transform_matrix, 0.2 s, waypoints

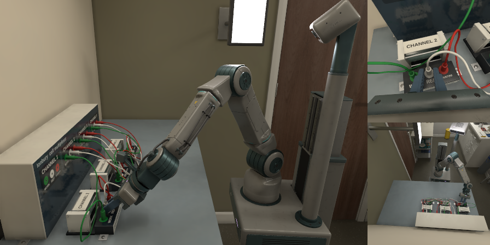R 588 311 50, 73 -6 -68, -9 -100 0, 20. Base. Camera 345 945 530, 4 -95 -32, -100 -5 2
matrix: 0.682 -0.089 0.726 0.588 -0.061 -0.996 -0.065 0.311 0.729 0.000 -0.685 0.050; gripper: 0.020
base: 0.000 0.000 0.000

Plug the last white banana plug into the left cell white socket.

matrix: 0.683 -0.088 0.725 0.583 -0.062 -0.996 -0.064 0.312 0.728 -0.001 -0.685 0.056; gripper: 0.026
base: 0.000 0.000 -0.001
